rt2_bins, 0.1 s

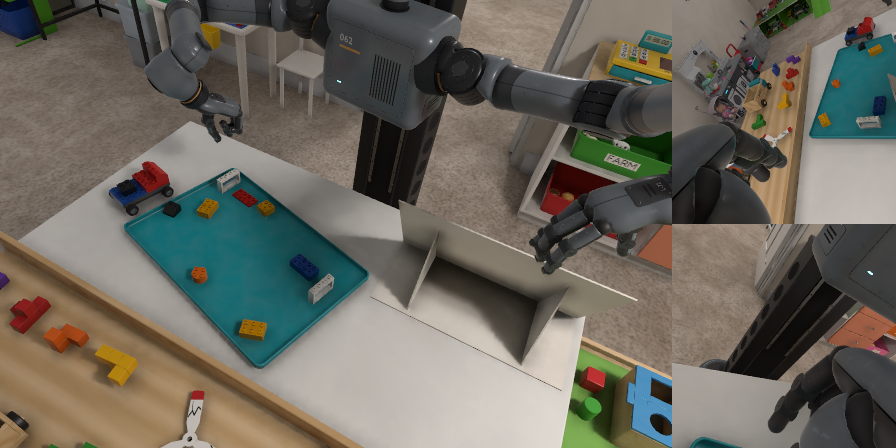R 397 -215 928, -1 -3 -100, -91 41 0, 6, tips 17 30 124, 25 62 125, 6 44 75, -13 40 67. L 462 560 1161, -1 0 -100, -62 78 0, 96, tips 17 13 122, 29 -106 123, 6 -107 125, -18 -107 121. Base. Camera 1008 502 1607, -59 -36 -72, -59 80 8

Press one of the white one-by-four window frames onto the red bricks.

0 127 130 129 131 128 140 237 128 128 128 128 128 128 128 128 128 128 128 128 128 128 128 128 128 128 0 128 128 128 128 128 128 128 128 128 128 128 128 128 128 128
